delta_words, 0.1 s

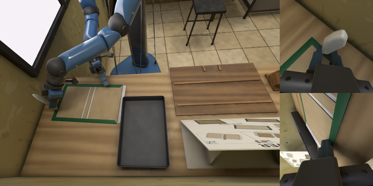R -234 604 393, 37 48 -79, -21 87 44, 0. L -475 562 268, -54 78 -31, -50 0 87, 23. Base. Camera 620, -8 88 48, 100 9 0

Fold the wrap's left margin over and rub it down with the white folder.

R down 6 tipaway 1 L right 5 down 8 near 22 tipnear 4 ccw 3 tipleft 6 close 23 B500500500
